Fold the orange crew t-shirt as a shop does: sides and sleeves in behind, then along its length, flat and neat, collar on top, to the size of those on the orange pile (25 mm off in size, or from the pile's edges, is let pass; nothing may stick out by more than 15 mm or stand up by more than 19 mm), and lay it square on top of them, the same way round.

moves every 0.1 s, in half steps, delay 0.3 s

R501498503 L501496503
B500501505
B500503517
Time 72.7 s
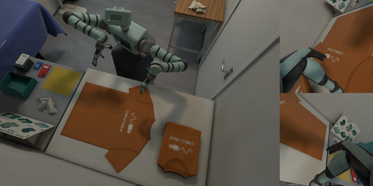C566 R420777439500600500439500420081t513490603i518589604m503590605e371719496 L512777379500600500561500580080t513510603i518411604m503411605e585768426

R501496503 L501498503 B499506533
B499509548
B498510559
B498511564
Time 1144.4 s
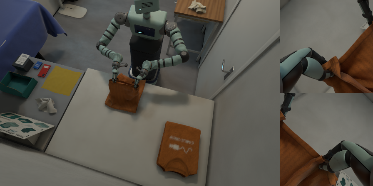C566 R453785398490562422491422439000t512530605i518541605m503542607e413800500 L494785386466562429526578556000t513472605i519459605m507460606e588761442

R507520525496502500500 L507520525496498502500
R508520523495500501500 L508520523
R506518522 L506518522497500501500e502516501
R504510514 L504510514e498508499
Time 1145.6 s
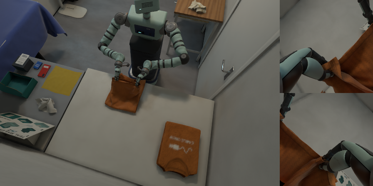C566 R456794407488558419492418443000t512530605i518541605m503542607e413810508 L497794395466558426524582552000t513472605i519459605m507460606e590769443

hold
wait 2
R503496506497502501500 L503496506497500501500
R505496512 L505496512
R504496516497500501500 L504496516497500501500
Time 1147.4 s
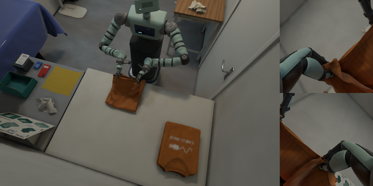C566 R458793415487555417491416446000t512530605i518541605m503542607e414814511 L499793402466554423522584550000t513472605i519459605m507460606e592772444

R504500514497500501500 L504500514
R504504514 L504502514497500501500
R504504514 L504502514
R505502512497500501500 L502502513
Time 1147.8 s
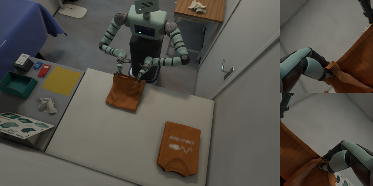C566 R459793418487554417491416447000t512530605i518541605m503542607e414815513 L500794405466554423522584549000t513472605i519459605m507460606e593773444

R503502511 L503502511499500502500
R502500508 L502500508
hold
hold
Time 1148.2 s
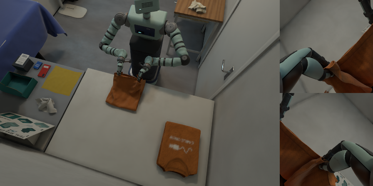C566 R460795420486552416492415449000t512530605i518541605m503542606e414817515 L501795408465553422522585548000t513472605i519459605m507460606e594775444

hold
hold
hold
hold
R499498502
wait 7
R501502505498500499500 L503504506497500501500
R503510511 L503510511
R505512512497502501500 L502512513497500501500
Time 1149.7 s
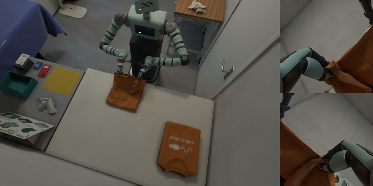C566 R460795421486552416492415449000t512530605i518541605m503542606e414817516 L501795408465552422521585548000t513472605i519459605m507460606e594776445

R505512512496502500500 L503512511497498501500e495510501
R503512511496500500500 L503514511497498501500
R502512513497500501500 L502514513497500501500
R502514513497500501500 L505512512497500501500
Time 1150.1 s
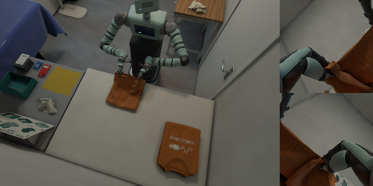C566 R460797422486551415491414450000t512530605i518541605m503542606e415819518 L501797410465551421521586546000t513472605i519459605m507460606e594778445

R503512511497500501500 L505512512497500501500
R503512511497500501500 L503514511496500502500
R503512511497502501500e499504506 L503514511496500502500
R503514511496502500500 L503514511496500500500
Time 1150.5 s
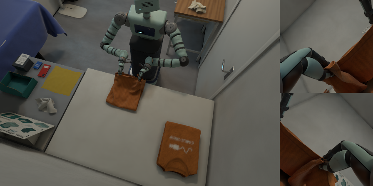C566 R461801424486549414491413452000t512530605i518541605m503542606e415821521 L502801412465549420520587545000t513472605i519459605m507460606e594781446

R503514511496500500500 L503514511496498500500
R503514511496500502500 L503514511496498502500
R503514511496502502500 L503514511e495512501
R503514511496502500500 L503514511497500501500e495510501
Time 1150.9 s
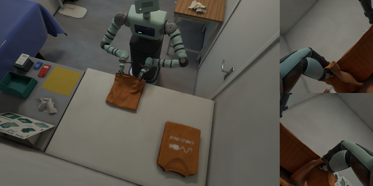C566 R462804426485547413491412454000t512530605i518541605m503542606e415822523 L503805414465547419519589542000t513472605i519459605m507460606e594785447

R503514511496500500500 L503514511496498502500e495514504
R503514511497500501500 L503514511496498502500e495516504
R503514511497502501500 L503514511497500501500
R504516509496502500500 L503514511496500500500
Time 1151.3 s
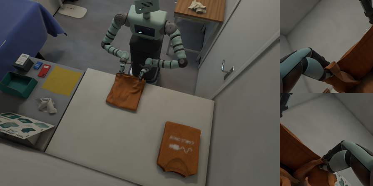C566 R462808428484544412492410456000t512530605i518541605m503542606e416825526 L503808416465545418518589541000t513472605i519459605m507460606e593788447

R504514509496500500500 L501514510495498501500
R504512509495500501500 L501514510
R502512508 L502512508496500502500
R501512510497500501500 L504512509
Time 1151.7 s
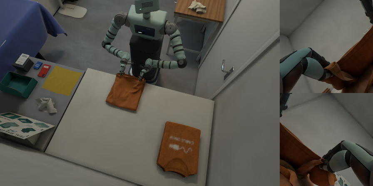C566 R463812430483542411492409459000t512530605i518541605m503542606e417826529 L504812418465542416516591538000t513472605i519459605m507460606e592792449

R501512510495500501500 L504512509495500501500
R502512508 L502512508
R503510506496500500500 L502510508497500501500
R501506505 L501504505
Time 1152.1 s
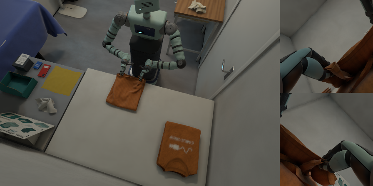C566 R463815432483539410492408462000t512530605i518541605m503542606e418828531 L504816420465539415515592536000t513472605i519459605m507460606e592795450

hold
hold
hold
hold
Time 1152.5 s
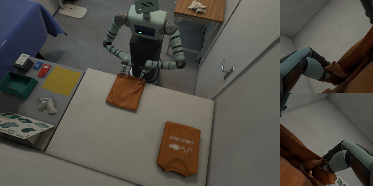C566 R464818433483536408493407465000t512530605i518541605m503542606e419829533 L505818421465536414514593534000t513472605i519459605m507460606e592798451

hold
R501500503 L501500503
R500504504 L501506505499500502500
R500506507 L501508505
R500508507501500503500 L501506505
R501508505 L502506508
R501506505e499498497 L502506508
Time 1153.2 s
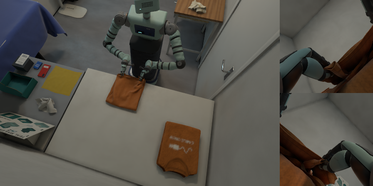C566 R464819433483536408492407465000t512530605i518541605m503542606e419829533 L505819421465536414514593534000t513472605i519459605m507460606e592799452

R502506508e498498499 L501506505
R502506508 L500506507
R502506508 L502506508
R502506508 L504506509e497500498
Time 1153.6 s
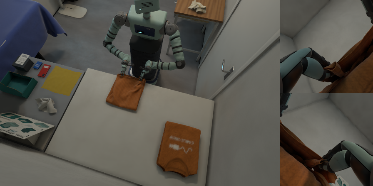C566 R464821434482536409494407464000t512530605i518541605m503542606e419829534 L505821422465536414513593533000t513472605i519459605m507460606e592800452

R502504508 L504504509e497500498
R502502508 L502502508
R503500511 L501500510
R503500511 L501500510
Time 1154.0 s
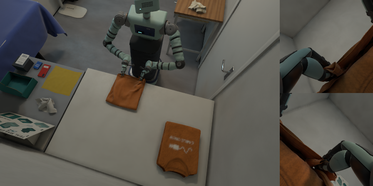C566 R464823435482536409494407464000t512530605i518541605m503542606e419829535 L505823423465536414513593533000t513472605i519459605m507460606e591801453

R502498508 L502500508
R502498508 L502498508
R502498508 L504498509
R502498508
